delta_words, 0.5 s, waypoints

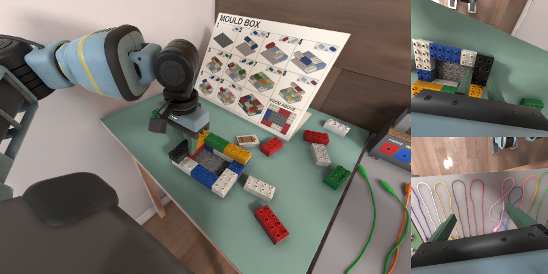R 465 223 -113, 1 100 -1, -82 1 57, 110. L -49 329 308, 0 100 0, -79 0 61, 31. Base. Head 35 44. Camera 378, 0 69 72, 100 0 0

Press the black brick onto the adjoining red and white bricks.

R right 0 L right 5 down 10 away 5 close 31 B500500500
